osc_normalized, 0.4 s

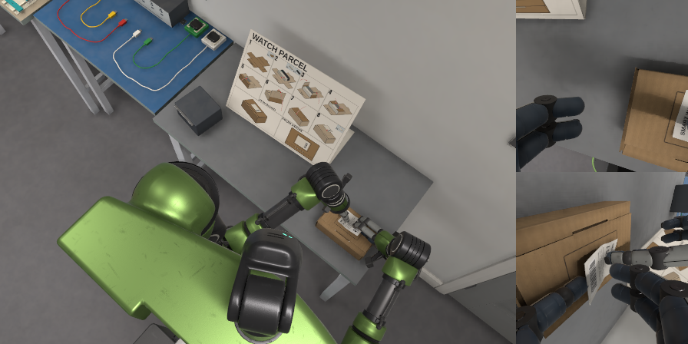R 463 -37 87, 18 75 -63, -2 64 76, 21, tips 0 -22 145, 12 16 146, -12 16 147. L 458 101 86, 17 27 -95, 6 -96 -27, 97, tips 0 91 137, 12 -23 131, -12 -25 131. Base. Camera -10 -25 1349, 30 25 -92, 65 -76 1

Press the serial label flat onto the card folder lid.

[0.000, -0.016, 0.005, 0.000, 0.000, 0.000, 0.76, 0.000, 0.022, 0.001, 0.000, 0.000, 0.000, 0.000, -0.008, -0.002, 0.000, 0.005, 0.000, 0.000, 0.000, 0.000, -0.50, 0.000, 0.000, 0.000, 0.000, 0.000, 0.000, 0.000, 0.000, 0.000, 0.000, 0.000, 0.000]
